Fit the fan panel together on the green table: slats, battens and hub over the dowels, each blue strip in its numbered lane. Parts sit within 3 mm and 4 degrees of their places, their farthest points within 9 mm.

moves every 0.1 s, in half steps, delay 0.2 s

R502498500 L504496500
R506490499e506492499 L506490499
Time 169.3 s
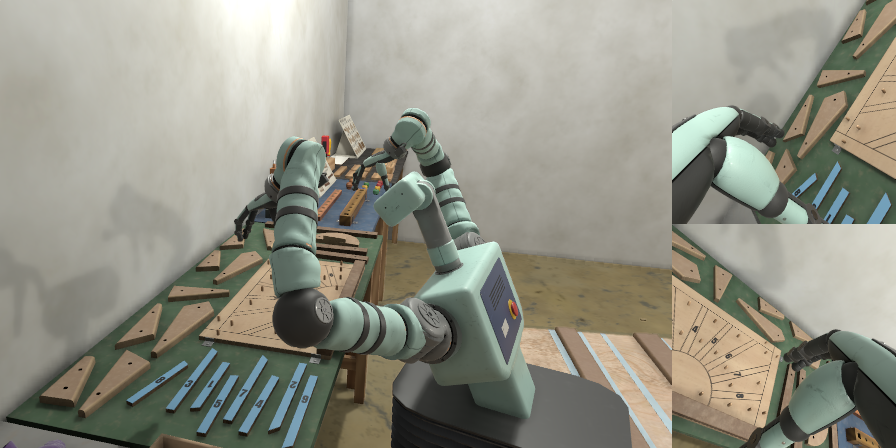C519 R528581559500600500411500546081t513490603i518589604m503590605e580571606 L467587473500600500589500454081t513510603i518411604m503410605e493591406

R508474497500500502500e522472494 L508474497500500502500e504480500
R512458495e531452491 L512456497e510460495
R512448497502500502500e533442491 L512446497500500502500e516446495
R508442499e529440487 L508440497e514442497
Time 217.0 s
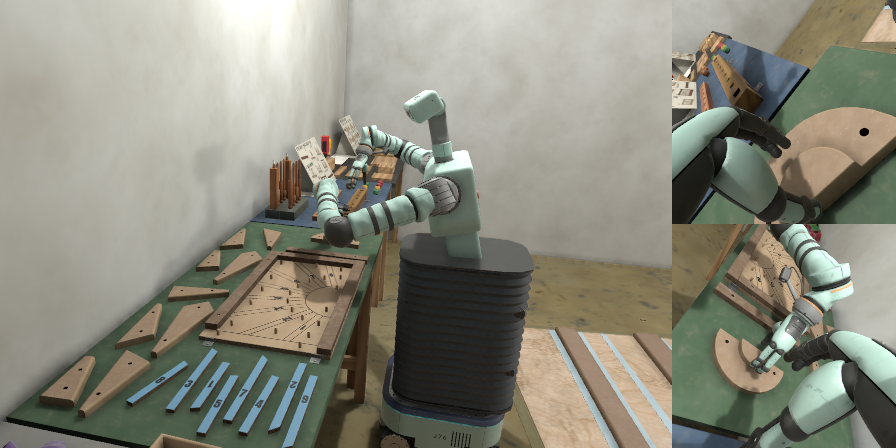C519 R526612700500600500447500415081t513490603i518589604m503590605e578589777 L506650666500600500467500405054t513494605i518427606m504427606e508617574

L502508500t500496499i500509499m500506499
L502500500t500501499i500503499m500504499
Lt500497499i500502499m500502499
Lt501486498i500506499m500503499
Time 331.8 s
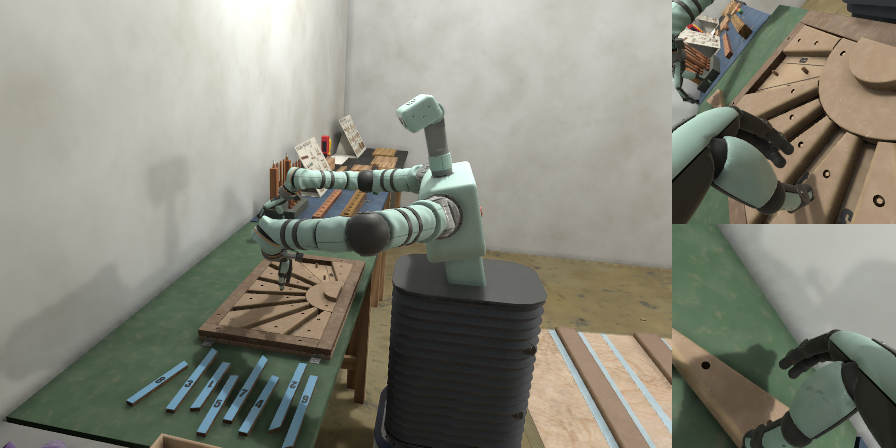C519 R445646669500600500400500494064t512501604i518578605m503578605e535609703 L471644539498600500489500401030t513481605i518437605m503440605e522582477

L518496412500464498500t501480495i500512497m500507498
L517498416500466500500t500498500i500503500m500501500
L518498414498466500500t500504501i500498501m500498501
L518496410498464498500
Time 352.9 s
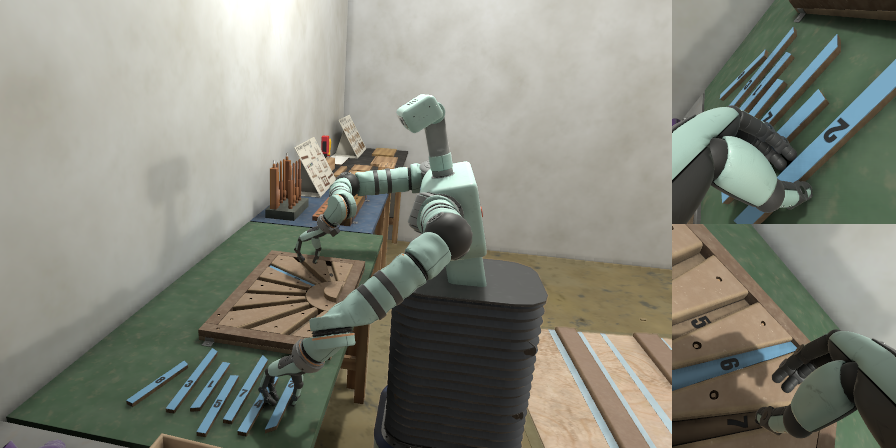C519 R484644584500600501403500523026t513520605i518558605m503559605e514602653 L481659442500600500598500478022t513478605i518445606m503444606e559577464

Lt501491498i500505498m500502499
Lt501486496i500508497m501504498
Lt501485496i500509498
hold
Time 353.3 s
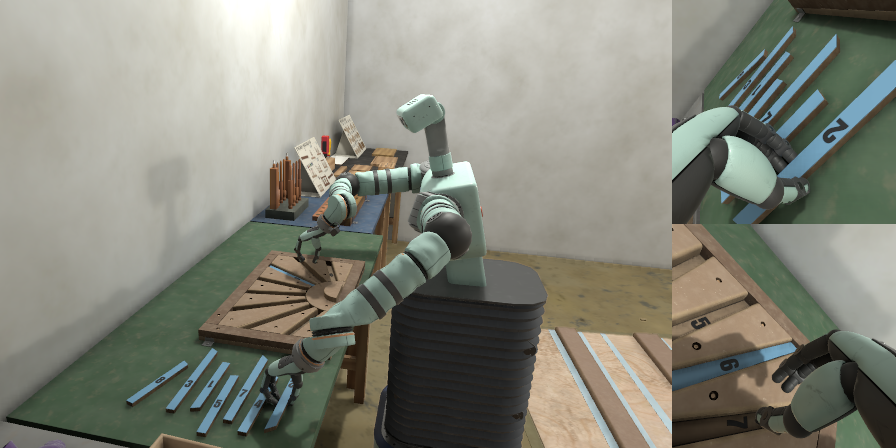C519 R484644584500600500403500523026t513520605i518558605m503559605e514602653 L481659442501600500598499479015t513475605i518448605m503447605e559577464

Lm500504499
Li499508497
hold
hold
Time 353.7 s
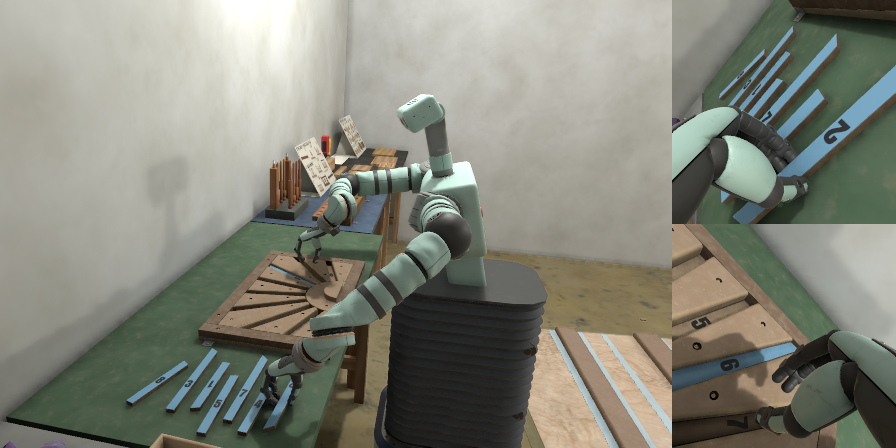C519 R484644584500600500403500523026t513520605i518558605m503559605e514602653 L481659442501600500598499479013t513474605i518449605m504448605e559577464

hold
L502496502
L502486502
L502472502
L503450508500502502500
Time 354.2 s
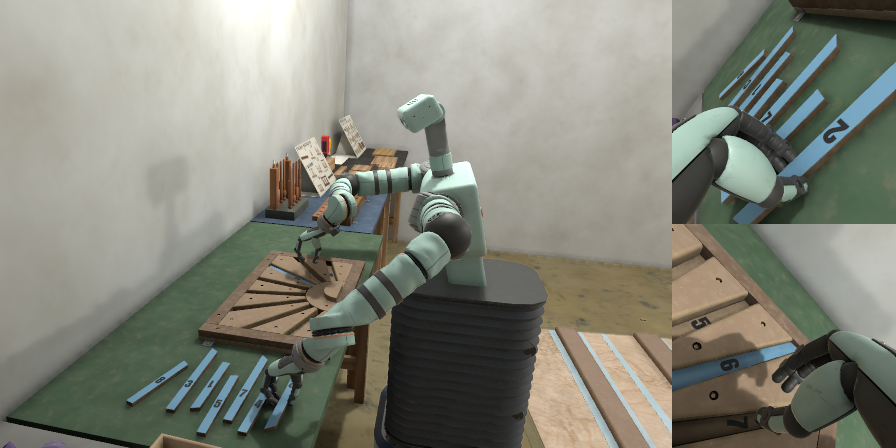C519 R484644584500600500403500523026t513520605i518558605m503559605e514602653 L481659442501600500598499479013t513474605i518449605m504448605e559577464

L501430516500504502500
L494430545498512500500
L483440580494522501500
L475462601492528503500
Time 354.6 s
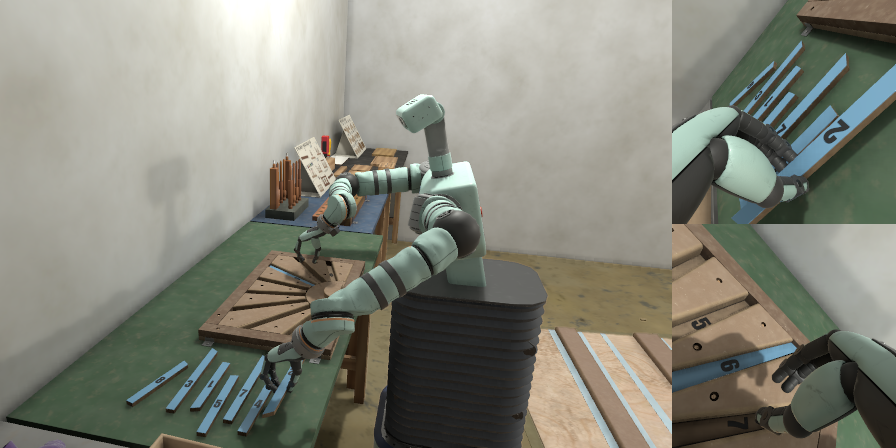C519 R484644584500600500403500523026t513520605i518558605m503559605e514602653 L481650444500600500597500477013t513473605i518449605m504448605e564575464

L472484611494532503500
L472496615494532505500
L474498615494532505500
L474496615494534505500
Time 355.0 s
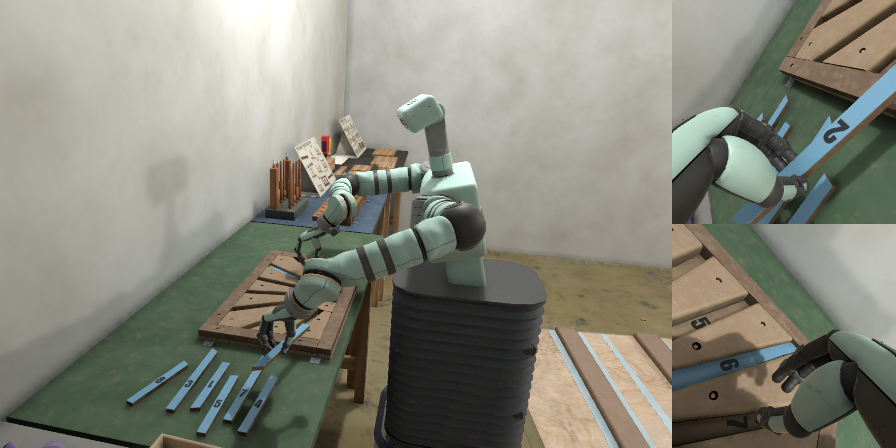C519 R484644584500600500403500523026t513520605i518558605m503559605e514602653 L475642464498600494591499458013t513473605i518449605m504448605e564572465

L474496615494534505500
L474498615496532504500
L474500611497532506500
L480508592497526506500
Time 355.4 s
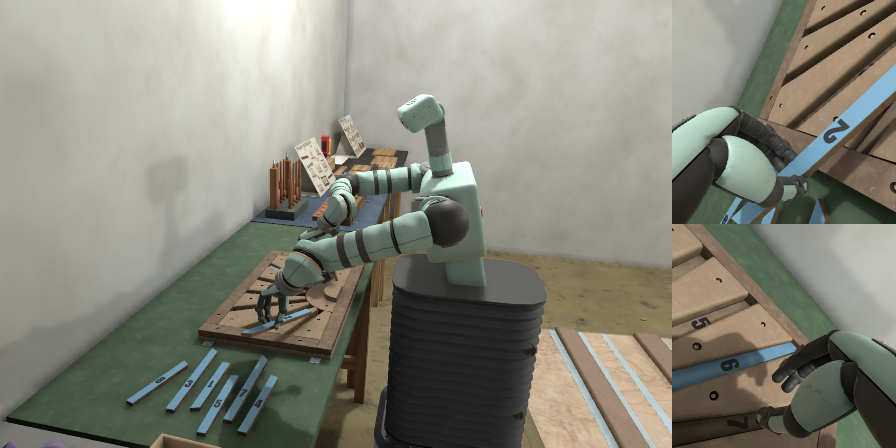C519 R484644584500600500403500523026t513520605i518558605m503559605e514602653 L469642489493599490577499437013t513473605i518449605m504448605e556571466

L486514568498520504500
L493510539
L501502514500504500500
hold
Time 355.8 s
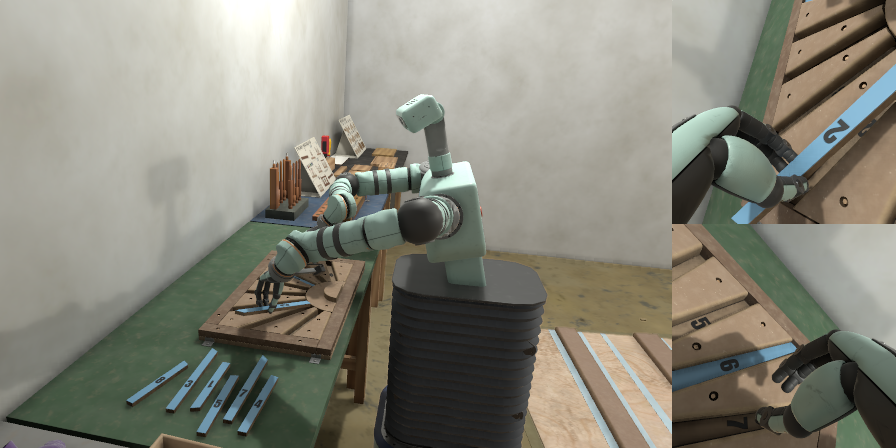C519 R484644584500600500403500523026t513520605i518558605m503559605e514602653 L463644509487599489563500422013t513473605i518449605m504448605e544572468

hold
L502496502502496500500
L500498502
L502502502502498500500
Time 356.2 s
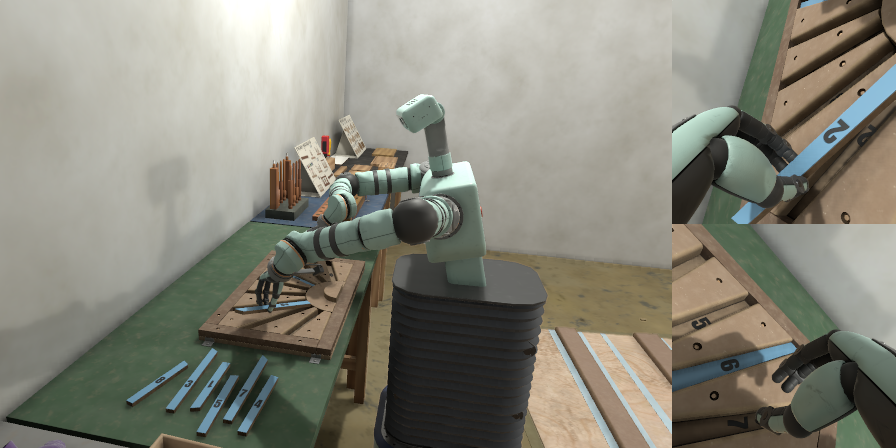C519 R484644584500600500403500523026t513520605i518558605m503559605e514602653 L463645510487599490562500421013t513473605i518449605m504448605e543572468

L504506502
L506510503
L509512507
L509514507
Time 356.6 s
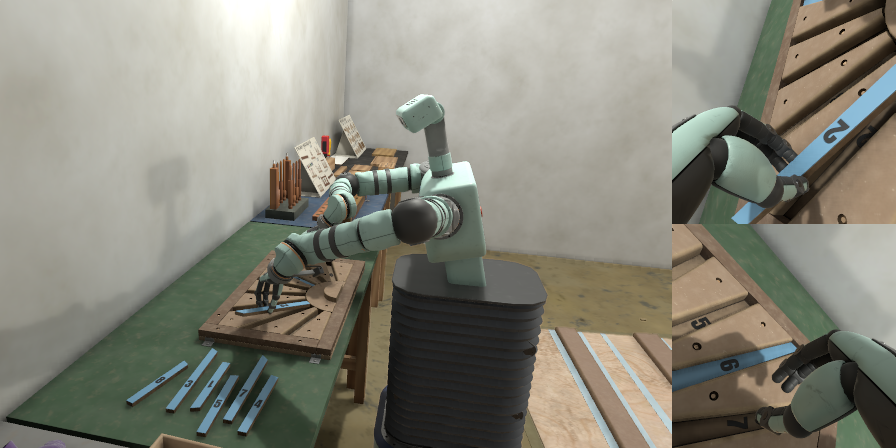C519 R484644584500600500403500523026t513520605i518558605m503559605e514602653 L463646510488599491563501423013t513473605i518449605m504448605e543572468

L509516507t502487496m500505498
L509514507
L509508505
L506500503
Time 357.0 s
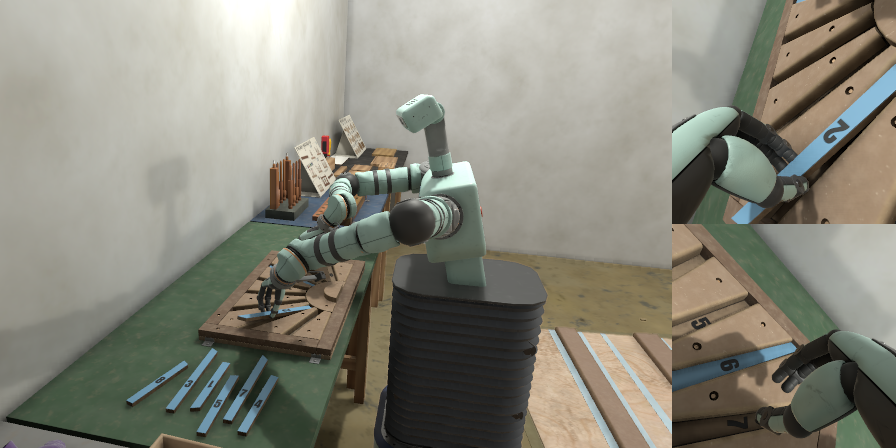C519 R484644584500600500403500523026t513520605i518558605m503559605e514602653 L465651512488599491563501423013t513473605i518449605m504448605e542573469

hold
hold
Lt501490497i500506498m500504498
Lt500497499i500502499m500501499
Lt500501500i500499500m500499500
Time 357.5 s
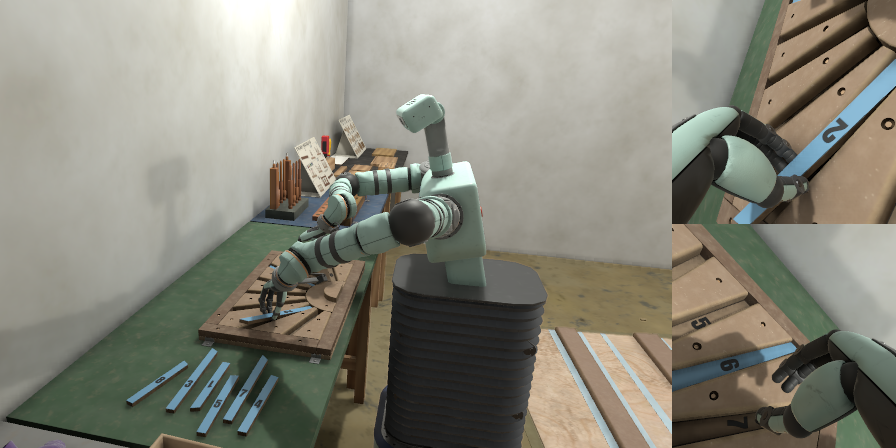C519 R484644584500600500403500523026t513520605i518558605m503559605e514602653 L465652512487599491563501423013t513473605i518449605m503448605e542573469

Lt500501500i500499500m500498500
Lt500502500i500498500m500498500
Lt500502500i500497500m500497500
Lt500504500i500495500m500497500
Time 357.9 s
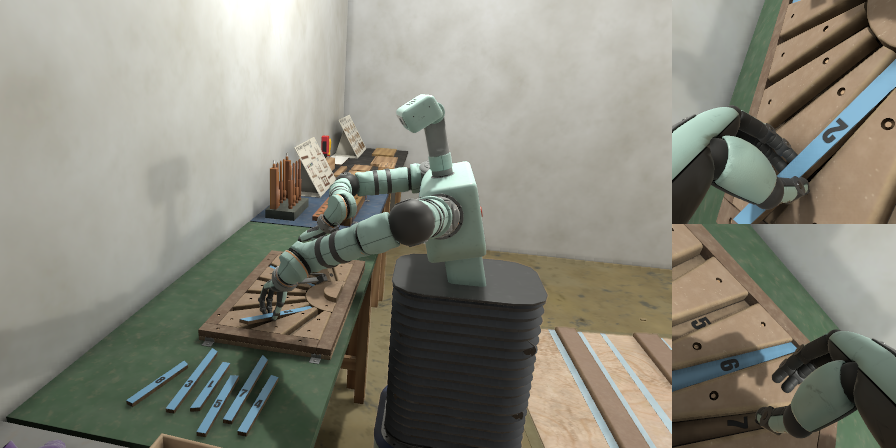C519 R484644584500600500403500523026t513520605i518558605m503559605e514602653 L465652512488599491563501423015t513475605i518448605m503447605e542573469

Lt500505500i500495500
Lt501505500
Lt501504500i500497500
L502494504500498500500t501503500i500498501
